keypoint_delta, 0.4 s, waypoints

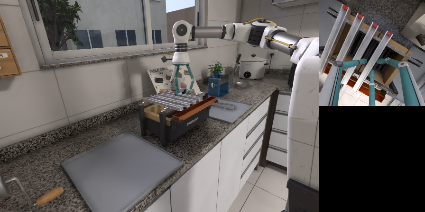R 88 244 793, -4 100 -3, 71 5 70, 35, tips 0 -24 199, 20 13 199, -20 13 199. Base. Camera 421, -2 35 94, 100 7 0

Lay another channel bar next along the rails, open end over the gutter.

R517459516499499498505499504t500500500i501500500m499500500 B500500500
